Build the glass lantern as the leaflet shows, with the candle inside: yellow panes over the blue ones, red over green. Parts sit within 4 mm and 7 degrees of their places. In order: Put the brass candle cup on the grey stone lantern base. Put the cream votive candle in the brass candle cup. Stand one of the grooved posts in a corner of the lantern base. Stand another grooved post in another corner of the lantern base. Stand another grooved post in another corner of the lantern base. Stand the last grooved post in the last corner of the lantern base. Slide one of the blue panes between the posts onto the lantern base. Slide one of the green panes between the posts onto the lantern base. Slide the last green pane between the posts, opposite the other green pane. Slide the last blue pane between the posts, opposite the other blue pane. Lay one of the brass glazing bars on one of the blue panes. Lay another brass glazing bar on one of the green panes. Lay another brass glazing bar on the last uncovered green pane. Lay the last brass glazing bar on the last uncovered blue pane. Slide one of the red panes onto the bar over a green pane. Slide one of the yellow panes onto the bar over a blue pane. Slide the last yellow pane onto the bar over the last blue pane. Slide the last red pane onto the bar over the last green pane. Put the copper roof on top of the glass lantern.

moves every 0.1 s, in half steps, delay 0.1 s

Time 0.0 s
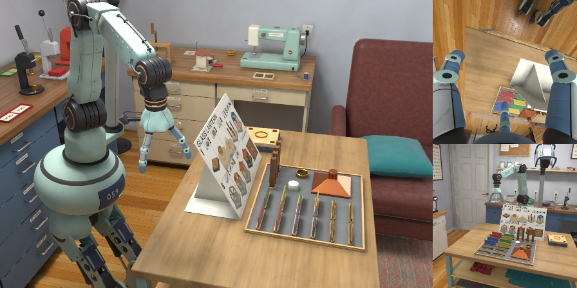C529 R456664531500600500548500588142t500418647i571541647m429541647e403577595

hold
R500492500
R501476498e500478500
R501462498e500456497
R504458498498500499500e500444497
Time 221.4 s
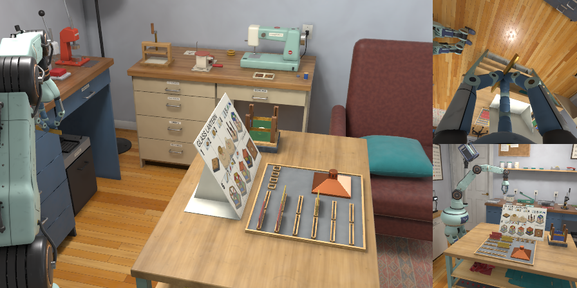C529 R373651555500600500536500593001t500489645i504504645m493504644e391584470

B505513487
B506515486
B507517484
B508518482
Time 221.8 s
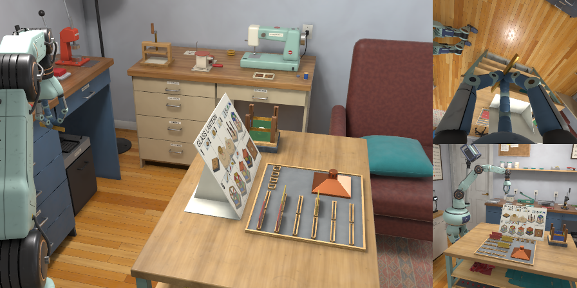C529 R374651560500600500540500592001t500489645i504504645m493504644e389584475

B508519481
B509521480
B510523478
B510524477
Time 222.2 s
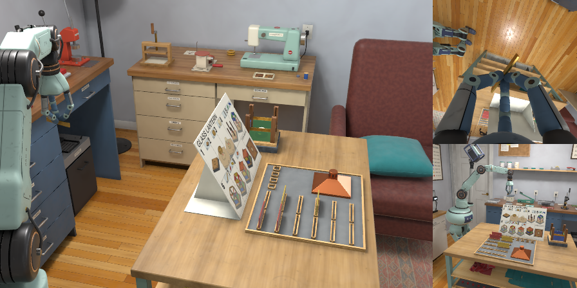C529 R377651569500600500546500589001t500489645i504504645m493504644e386584483

B511525475
B512526474
B512527473
B512529472
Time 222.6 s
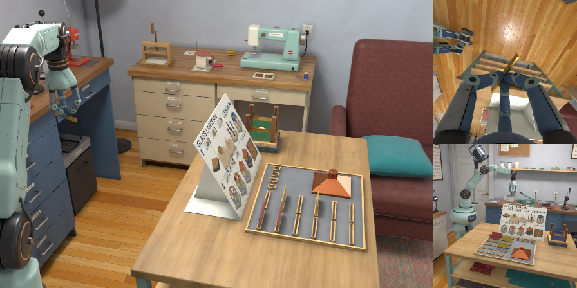C529 R380651580500600500553500585001t500489645i504504645m493504644e383584493

B513530470
B514531469
B515533468
B515533468
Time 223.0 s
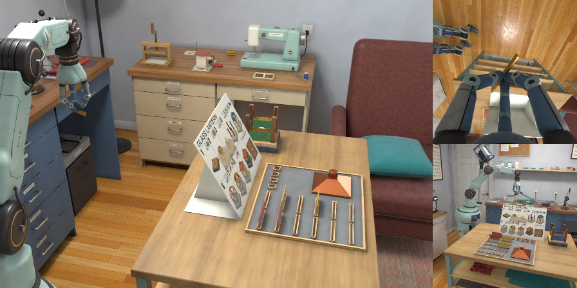C529 R386651592500600500560500580001t500489645i504504645m493504644e380584506

B515534466
B515535465
B515536465
B516537464
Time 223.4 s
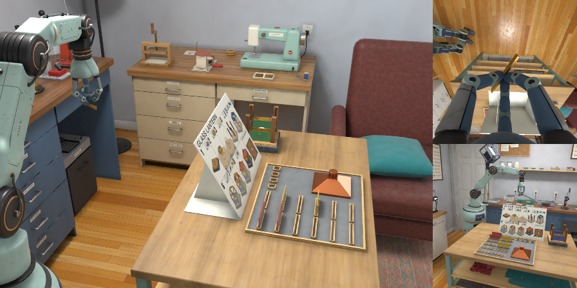C529 R393651605500600500568500573001t500489645i504504645m493504644e379584520

B517537464
B517538462
B517539462
B517539462
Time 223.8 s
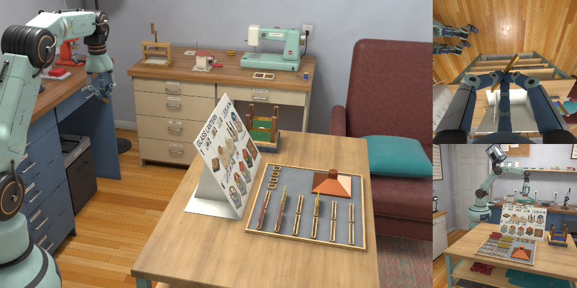C529 R403651618500600500576500565001t500489645i504504645m493504644e379584535

B518540461
B518539461
B518540460
B518540460
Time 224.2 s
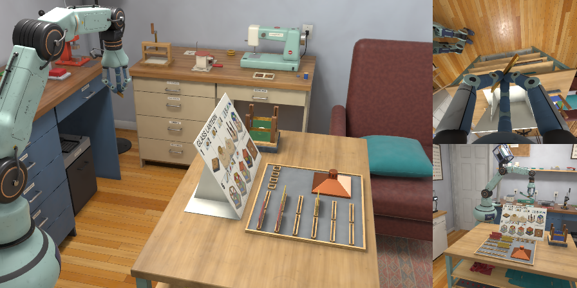C529 R415651631500600500583500555001t500489645i504504645m493504644e381584551

B518540461
B518540461
B519541460
B518540460
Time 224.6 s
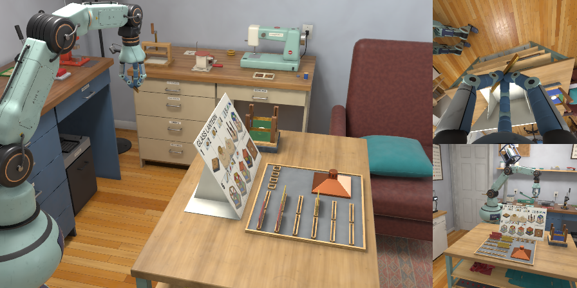C529 R428651642500600500589500545001t500489645i504504645m493504644e385584567

B518540460
B518540460
B518540461
B518540461
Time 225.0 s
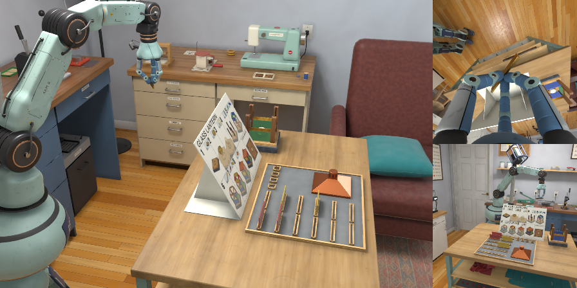C529 R442651651500600500594500534001t500489645i504504645m493504644e390584582

B517539462
B517538462
B517538462
B517538463
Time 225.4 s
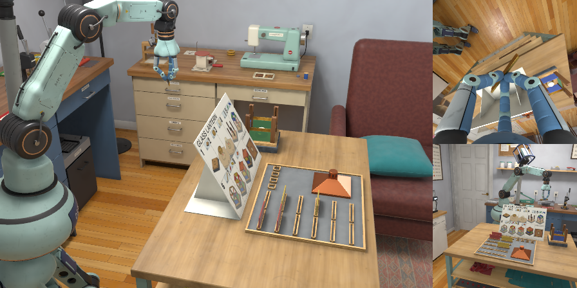C529 R457651659500600500597500523001t500489645i504504645m493504644e398584596

B516537464
B516536464
B516535465
B516535466
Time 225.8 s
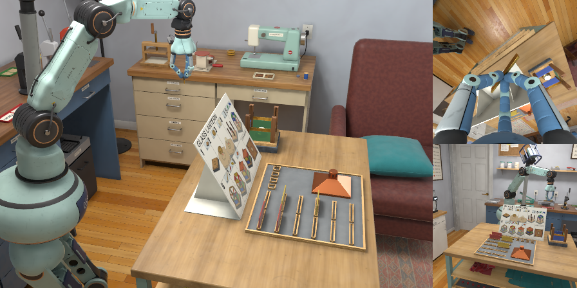C529 R472651664500600500599500512001t500489645i504504645m493504644e406584609

B515533467
B514532468
B513531469
B513531470
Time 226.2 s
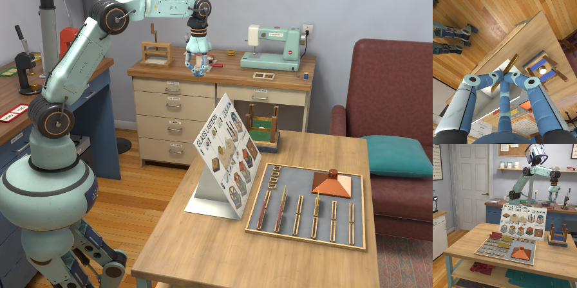C529 R486651668500600500600500502001t500489645i504504645m493504644e414584619

B513530471
B513529472
B512527474
B511525475
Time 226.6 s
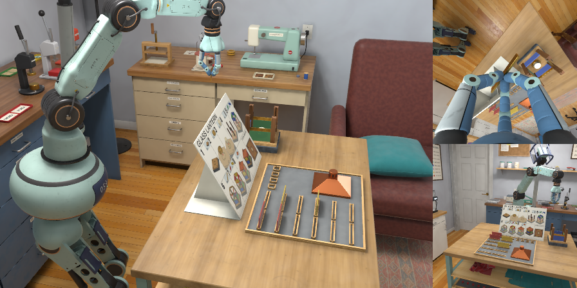C529 R498651670500600500600500494001t500489645i504504645m493504644e423584627

B510524476
B509523478
B509522479
B509520480
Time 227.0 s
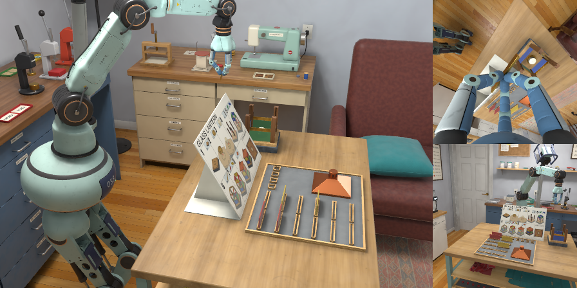C529 R508651671500600500599500487001t500489645i504504645m493504644e430584633

B508518482
B507517483
B507516485
B506514486
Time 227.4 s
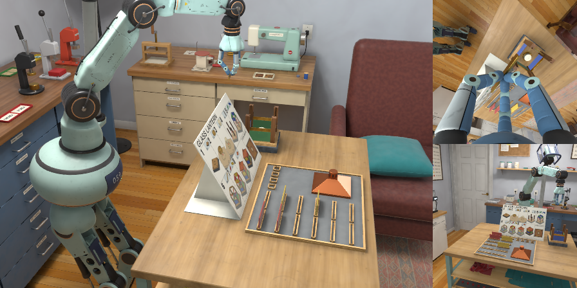C529 R515651671500600500598500482001t500489645i504504645m493504644e435584637

B505513488
B505511489
B504509491
B503507493
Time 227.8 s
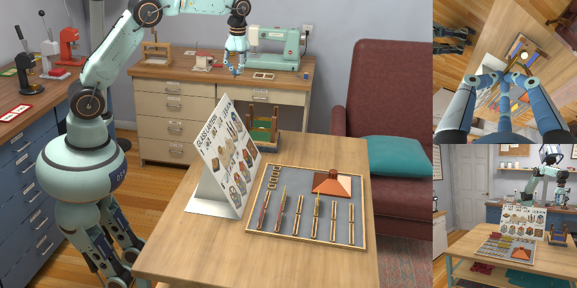C529 R520651671500600500598500478001t500489645i504504645m493504644e439584640

B502506494
B502504496
B501503498
hold
